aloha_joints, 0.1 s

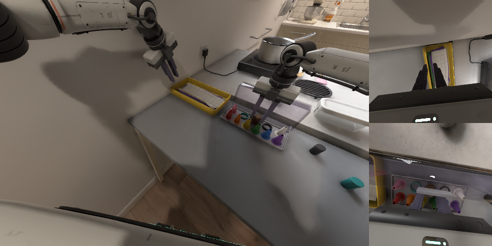R joints 98 32 -102 68 -81 86 -116, 579 -238 36, 0 0 -100, -50 -87 0, 33. L joints 114 25 -117 65 -67 60 -86, 679 158 141, 39 -19 -90, 77 -46 43, 20. Torso joints 337. Base. Head 10 48. Camera 148 14 424, 66 12 -74, 17 -98 0
[1.988, 0.440, -2.046, 1.131, -1.172, 1.041, -1.501, 0.16, 1.709, 0.561, -1.779, 1.178, -1.413, 1.494, -2.021, 0.26, 0.337, 0.000, 0.000, 0.000, 0.175, 0.838]

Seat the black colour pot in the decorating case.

[1.988, 0.441, -2.046, 1.131, -1.172, 1.041, -1.500, 0.16, 1.728, 0.561, -1.771, 1.175, -1.405, 1.517, -2.022, 0.26, 0.337, 0.000, 0.000, 0.000, 0.175, 0.837]
